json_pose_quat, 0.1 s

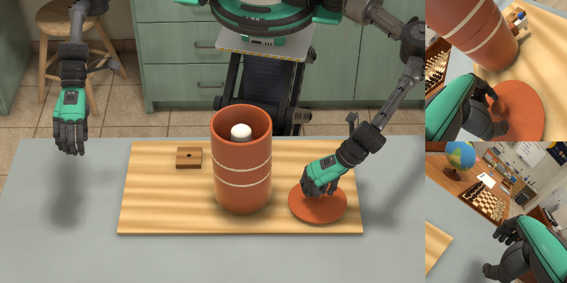R 690 -286 222, 20 6 -98, 94 26 21, 50, tips 15 14 124, 21 79 125, 4 79 125, -12 80 121, -28 82 109. L 552 280 60, 0 0 -100, -35 94 0, 27, tips 15 -17 124, 15 -74 125, 7 -44 74, -10 -40 66, -21 -39 60. Base. Camera 1785 442 1398, -69 -24 -68, -29 95 -4
{"right": {"position": [0.690, -0.286, 0.222], "rotation": [0.064, 0.601, 0.792, 0.084], "gripper": 0.050, "thumb": [0.015, 0.014, 0.124], "index": [0.021, 0.079, 0.125], "middle": [0.004, 0.079, 0.125], "ring": [-0.012, 0.080, 0.121], "little": [-0.028, 0.082, 0.109]}, "left": {"position": [0.552, 0.280, 0.060], "rotation": [0.003, 0.176, -0.984, 0.002], "gripper": 0.027, "thumb": [0.015, -0.017, 0.124], "index": [0.015, -0.074, 0.125], "middle": [0.007, -0.044, 0.074], "ring": [-0.010, -0.040, 0.066], "little": [-0.021, -0.039, 0.060]}, "base": [0.000, 0.000, 0.000]}

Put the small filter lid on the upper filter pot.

{"right": {"thumb": [0.015, 0.015, 0.124], "index": [0.021, 0.080, 0.125], "ring": [-0.012, 0.080, 0.122], "little": [-0.028, 0.082, 0.110]}, "left": {"position": [0.552, 0.280, 0.058], "rotation": [0.002, 0.176, -0.984, 0.001], "gripper": 0.021, "thumb": [0.015, -0.020, 0.124], "index": [0.015, -0.069, 0.125]}}
